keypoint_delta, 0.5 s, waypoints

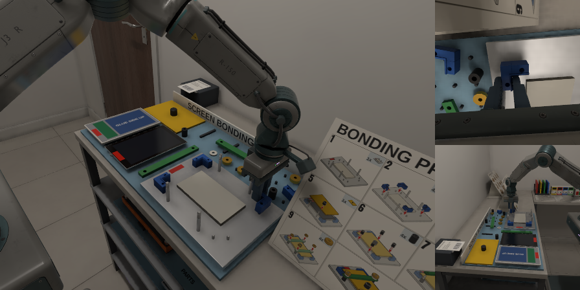R 133 445 444, 0 100 0, -71 0 -70, 15. Base. Camera 1323, 4 58 82, 100 -7 0

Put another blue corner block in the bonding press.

R500511500489501489511501511 B500500500
